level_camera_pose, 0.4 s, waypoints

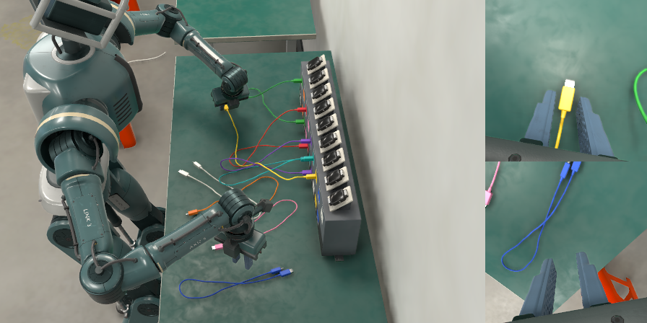R -31 1250 885, 4 100 6, 84 0 -54, 24. L -87 1406 1609, -17 88 45, 94 0 34, 24. Base. Camera 1427, -2 72 69, 100 2 0
R492813471504600506584500446024 L478852652483588545594500534024 B500500500

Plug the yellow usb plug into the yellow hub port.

R492812471 L478853652484588544594500534000
